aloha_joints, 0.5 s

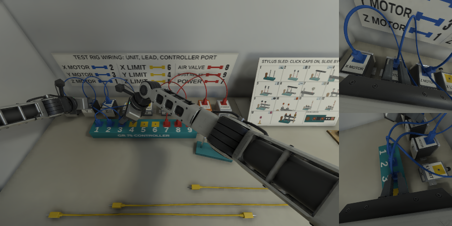R joints 55 -13 -59 45 69 -60 -50, 491 200 76, 1 65 -76, 100 0 0, 13. L joints 67 59 -99 77 19 -18 76, 610 398 75, 81 0 -59, 0 -100 0, 14. Torso joints 439. Base. Head 0 48. Camera 117 -1 530, 67 0 -74, 0 -100 0
[1.173, 1.035, -1.727, 1.350, 0.335, -0.314, 1.332, 0.13, 0.954, -0.219, -1.027, 0.786, 1.210, -1.040, -0.879, 0.12, 0.439, 0.000, 0.000, 0.000, -0.001, 0.839]

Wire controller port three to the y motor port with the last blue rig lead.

[1.168, 1.026, -1.725, 1.333, 0.331, -0.307, 1.335, 0.00, 0.959, -0.233, -1.021, 0.749, 1.219, -1.039, -0.903, 0.00, 0.438, 0.000, 0.000, 0.000, -0.001, 0.839]
